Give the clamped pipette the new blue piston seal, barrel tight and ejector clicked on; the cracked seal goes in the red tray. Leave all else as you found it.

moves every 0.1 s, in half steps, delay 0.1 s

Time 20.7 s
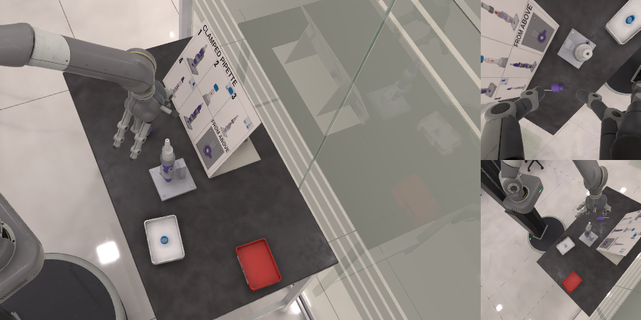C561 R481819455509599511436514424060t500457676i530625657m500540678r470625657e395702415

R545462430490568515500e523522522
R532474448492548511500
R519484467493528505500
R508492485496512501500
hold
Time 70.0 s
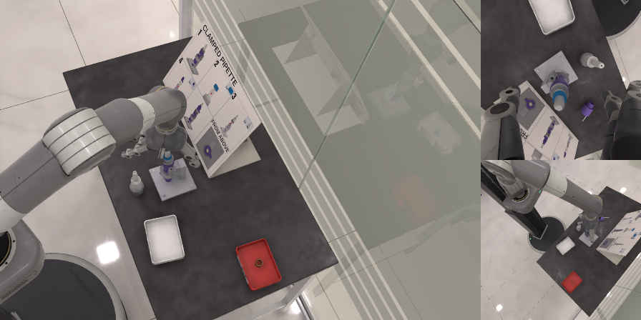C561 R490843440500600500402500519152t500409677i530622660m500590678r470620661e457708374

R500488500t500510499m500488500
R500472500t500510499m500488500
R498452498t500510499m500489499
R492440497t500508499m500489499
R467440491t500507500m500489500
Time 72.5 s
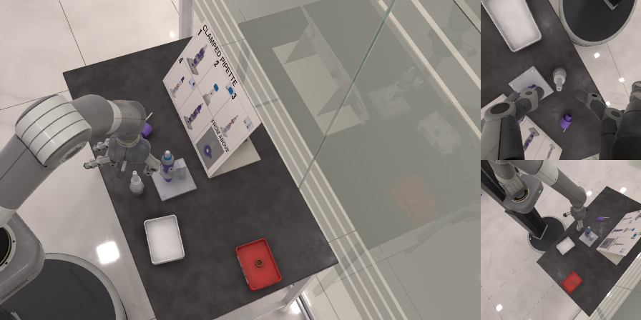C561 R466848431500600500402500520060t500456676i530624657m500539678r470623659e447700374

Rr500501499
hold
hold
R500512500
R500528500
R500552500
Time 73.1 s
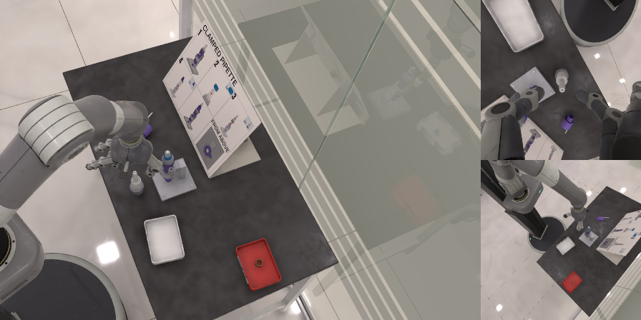C561 R467849431500600500402500520060t500457676i530625657m500540678r470625657e448701375

R498570500502500498500
R498580500
R498580498
R500576500
R500568500
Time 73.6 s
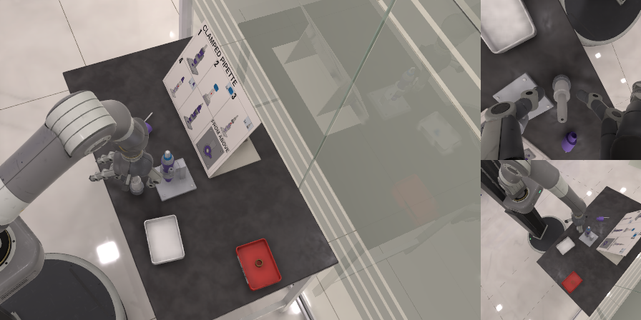C561 R466870431500600500402500520060t500457676i530625657m500540678r470625657e455711385

R500550500
R500530500t500504500m500496500
R500512500t500505500m500495500
Rt500505500
Rt500505500m500496501
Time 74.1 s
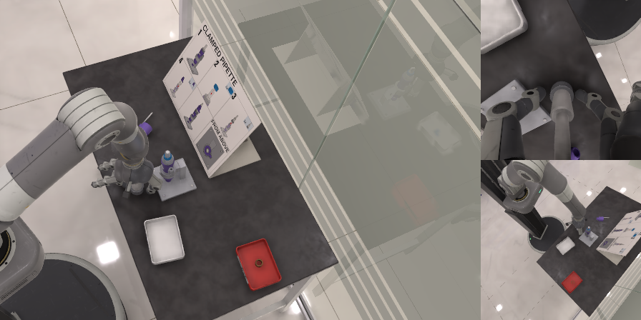C561 R466879431500600501402500520055t500459676i530625657m500538678r470625657e458719393

Rt500505500m500496501
Rt500505500m500495500
Rt500505500m500495500
Rt500505500m500495500
Rt500505500m500495500
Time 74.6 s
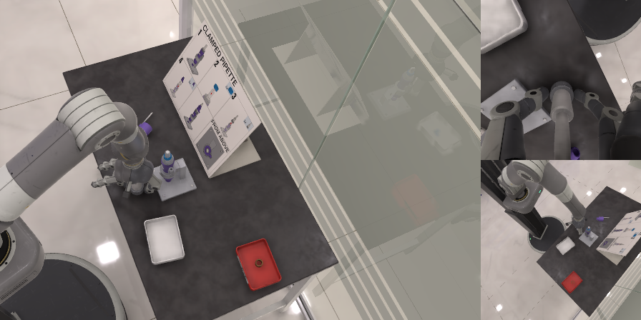C561 R467879431500600501402500520045t500465676i530625657m500534678r470625657e458719393

Rt500505500m500495500
Rt500505500m500495500
Rt500504499i500499501m500494499
Rt500514496i500494505m500479494r500494505
Rt500523491i500493506m500465486r500493506
R500500498t500526490i500493506m500462484r500493506
R500488498t500526490i500492506m500462483r500492506
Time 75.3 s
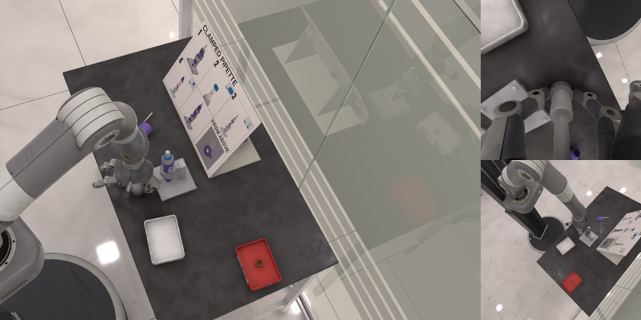C561 R467879431501600501402501520037t500470676i530621660m500530678r470621660e458719393

R498470500500498500500i500492506r500492506
R496440497500492500500i500492506r500492506
R495416495500484500500i500492505r500492505
R493398493500476500500i500492505r500492505
R491390491498468502500i500492505r500492505
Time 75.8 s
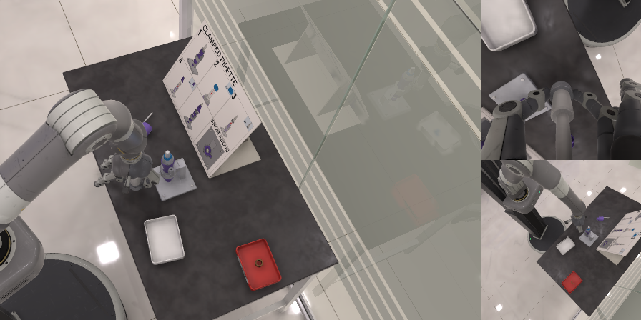C561 R466867431501600501401501514036t500471675i530610669m500530677r470610669e455711385

R503388494498462502500i500492504r500492504
R518392501500458502500
R539400510500456502500
R559412521500456502500i500495502r500495502
R578428531500458502500
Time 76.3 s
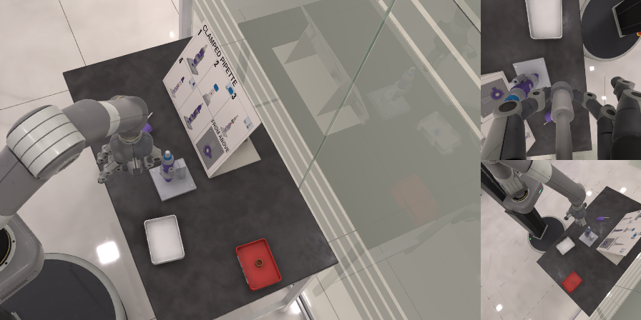C561 R469837430501600501403501477036t500471675i530599674m500530678r470599674e445697366

R586448534498462502500
R578472533498470500500
R561496526500478500500
R534528514500488500500
R513550506500496498500
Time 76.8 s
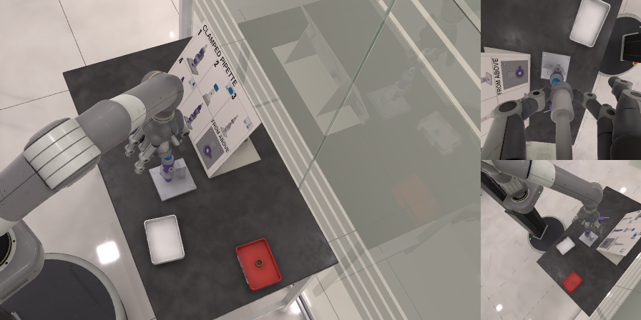C561 R489825438500600500415500447036t500471675i530595676m500530678r470595676e453702364

R504548503
R500534500
R498518500
hold
hold
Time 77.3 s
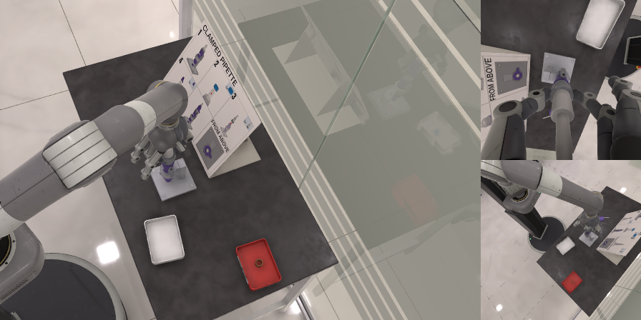C561 R491836439500600500416500446036t500471675i530595676m500530677r470595676e458708367

hold
R500502500
R500508502500500502500
R497512504
R500512502
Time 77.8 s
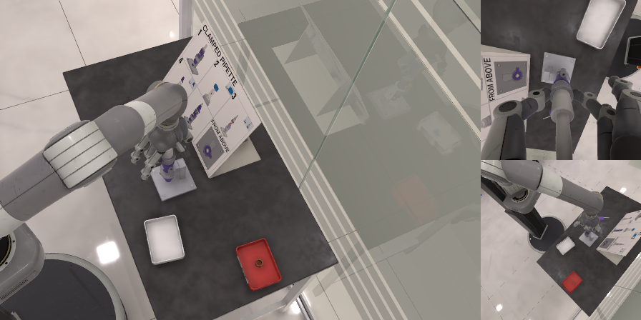C561 R491837439500600500416500446036t500471675i530595676m500530677r470595676e458708367

R500512500
R500514500
R500514500
R498516500
hold
hold
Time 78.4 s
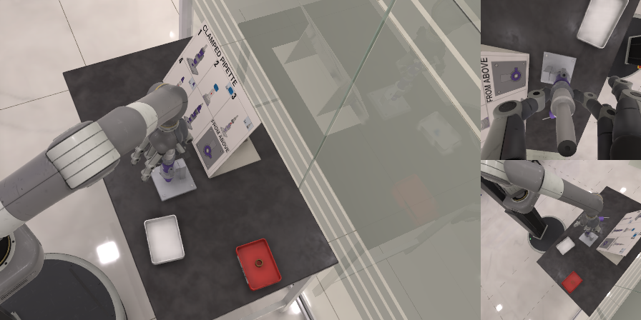C561 R491838440500600500416500446036t500471675i530595676m500530677r470595676e459709368

R498506500
R498496500
R500490500
R500482500
R500486500
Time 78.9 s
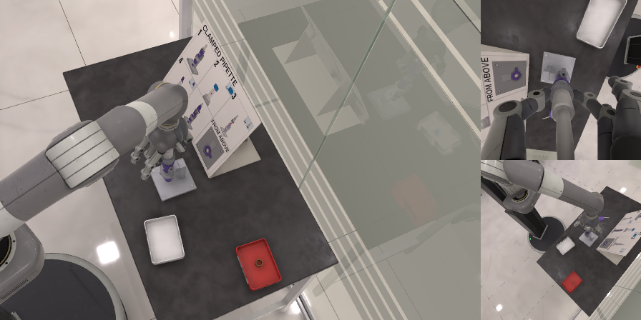C561 R491837439500600500416500446036t500471675i530595676m500530677r470595676e459709367

hold
R500500500
hold
hold
R500502500496500497500
R500504502492500497500
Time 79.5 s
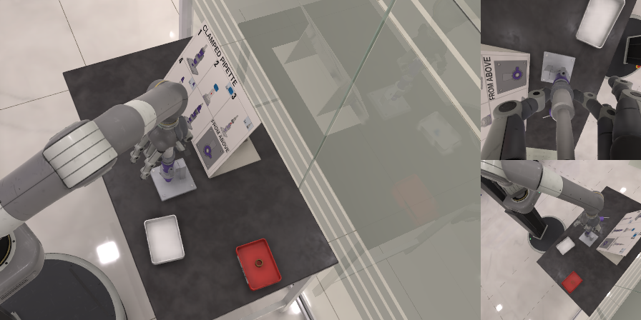C561 R491836439500600500416500446036t500471675i530595676m500530677r470595676e458708367

R499506504490500496500
R499508504489500494500
R498510502
R498510502496500497500
R500508498
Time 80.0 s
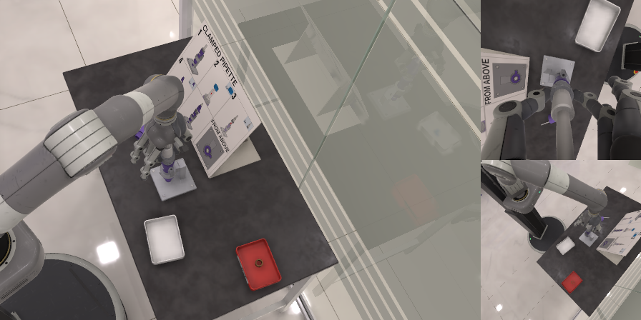C561 R490838440504600492416499446036t500471675i530595676m500530677r470595676e457709373

hold
hold
hold
R500502502
R500504502
R500504500
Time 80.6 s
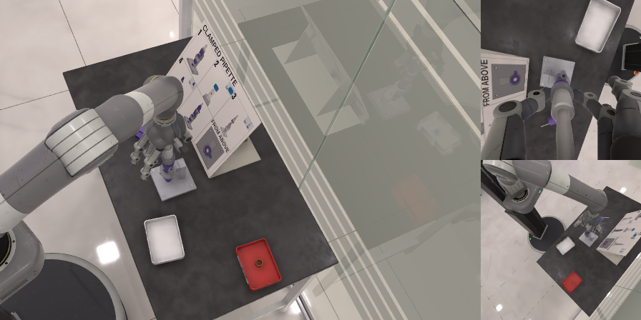C561 R491839440504600491416499446036t500471675i530595676m500530677r470595676e458709374

R500506500e509506497
R498508500
R500506500
hold
R500504502
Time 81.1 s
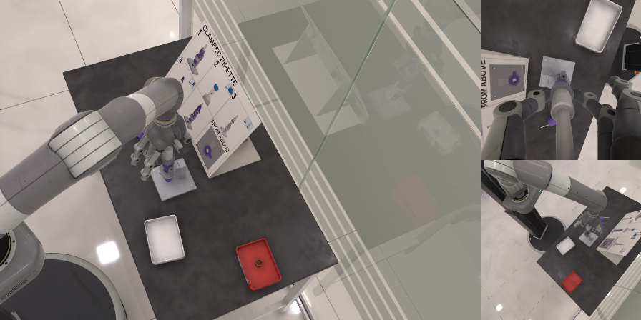C561 R491840440504600491416499446036t500471675i530595676m500530677r470595676e459710374

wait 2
Rt500513496m500479494
Rt500501500m500499500
Rt500498500m500501500
Rt500497500m500502500
Rt500496500m500502500
Rt500493500i500508496m500504500r500508496
Ri500517491m500505500r500517491
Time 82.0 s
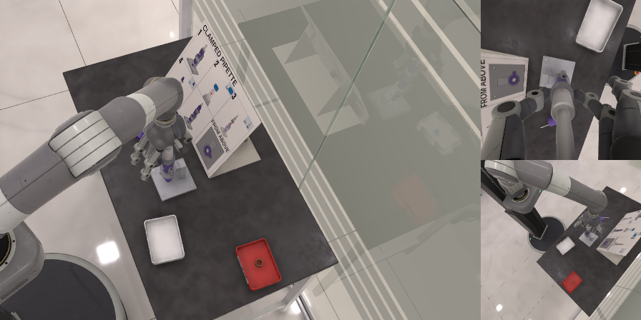C561 R490841440504600491416499446042t500468675i530595676m500533678r470595676e459710374

Ri500517491m500503500r500517491
Ri500516490m500501500r500516490
Ri500514489r500514489
R500498498502500502500t500499501i500511491r500511491
R501498496508500503500i500508493r500508493
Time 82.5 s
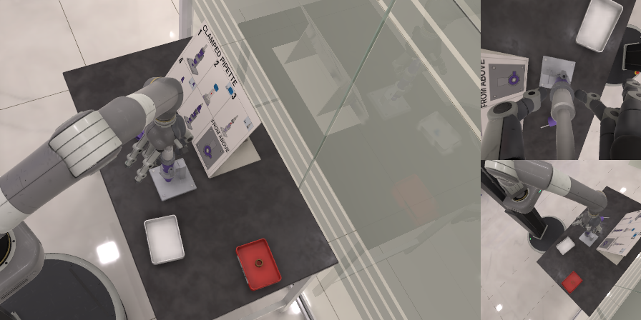C561 R491841440504600491416499446052t500462675i530616664m500537678r470616664e459710374

R503498496512500504500
R501496496511500506500
R501496496507500505500
hold
hold
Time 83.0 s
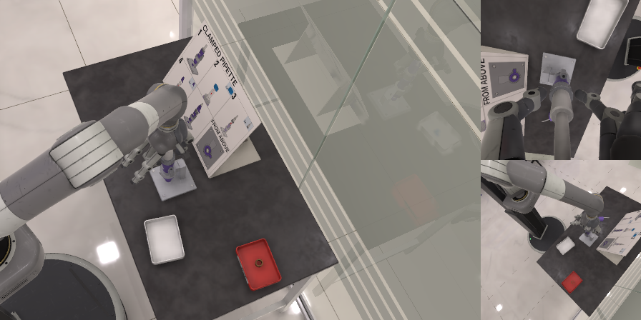C561 R491840439500600499416500446053t500461676i530624657m500537678r470624657e460710368

hold
Rt500506500m500496501
hold
Rm500496500
Rt500506500m500494500
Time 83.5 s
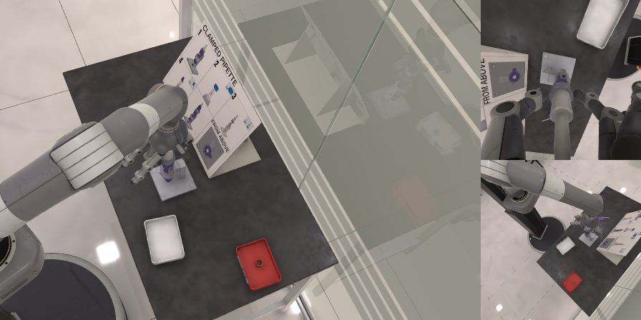C561 R491840439500600499416500446045t500465676i530624657m500534678r470624657e460710368

Rt500506500m500494500
Rt500506500
Rt500505499i500499501m500492498r500499501
Rt500514495i500495504m500477492r500495504
Rt500523491i500493506m500464485r500493506
Rt500526490i500492506m500461483r500492506
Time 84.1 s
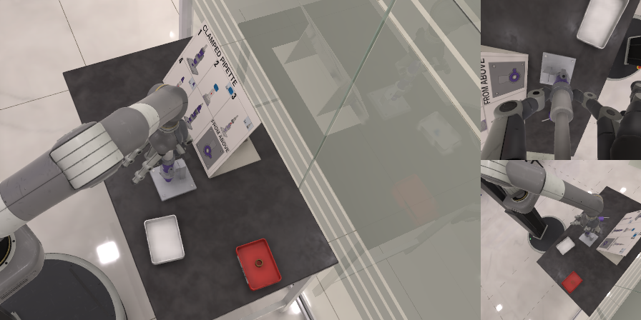C561 R491840439500600499416500446037t500470676i530622659m500530678r470622659e460710368

R500500500t500526490i500492506m500460483r500492506
R500502500i500492506r500492506
Ri500492505r500492505
Ri500492505m500461483r500492505
Ri500492505r500492505
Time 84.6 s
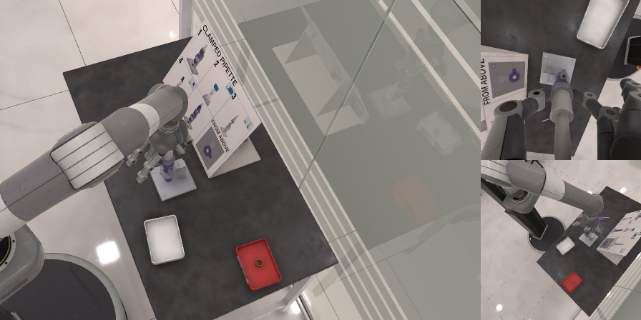C561 R491840439500600499416499446036t500471676i530610668m500530678r470610668e461710368

Ri500492505r500492505
Ri500492504r500492504
R500502500502508500500i500491504r500491504
R500502500500524500500
R500502500500550500500
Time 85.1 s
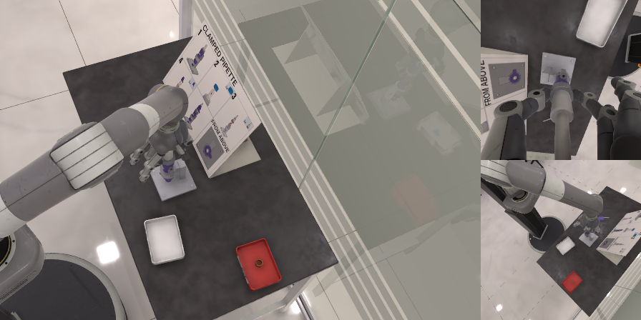C561 R491840439500600500413500450036t500471676i530598674m500530678r470598674e461710368

R500502502500578500500i500498502r500498502
R500502500500596500500
R500502502500602498500
R500502502498602498500
R500500502500602500500
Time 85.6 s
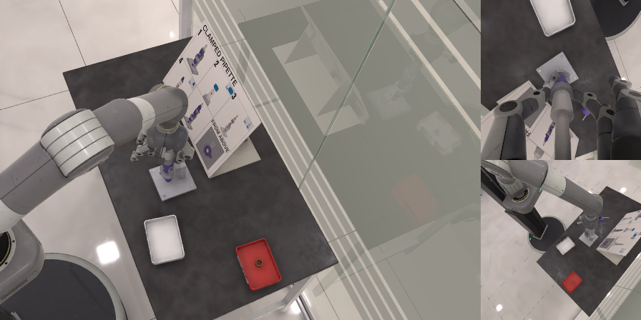C561 R491840439500600500404500529036t500471676i530595676m500530678r470595676e456707373

R502500502500602500500
R502500502500602498500
R502500502500602498500
R504500503500602500500
R504500503498602500500
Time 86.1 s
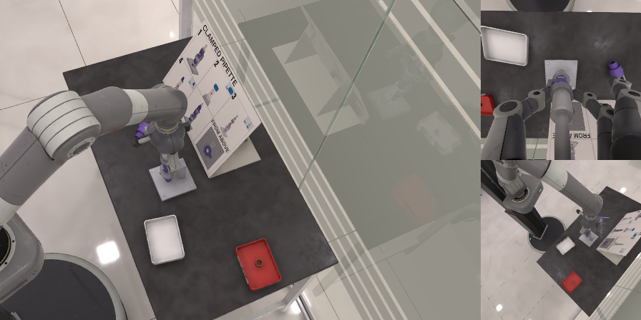C561 R490840439500600500471500596036t500471676i530595677m500530678r470595677e450704379

R504500503498600500500
R504500501500602498500
R506500501500602498500e480496521
R506500501498602500500
R506500499498602500500
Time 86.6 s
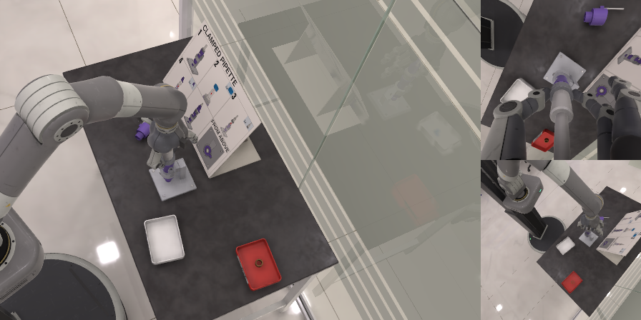C561 R490840440500600500563500577036t500471676i530595677m500529678r470595677e444702386

R506500499500602500500
R504500499500602498500
R504500499498602500500
R505500497498602500500
R505500497500602500500
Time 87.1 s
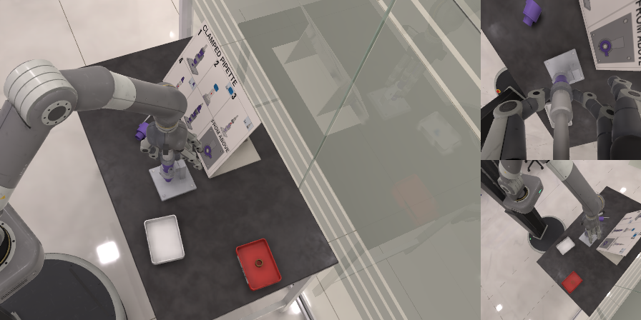C561 R490840440499600500599501490036t500470676i530595677m500529677r470595677e438702394

R505500497500602500500
R503500496498602500500
R503500496498602500500
R503500496500602500500e480504521
R501500496500602500500
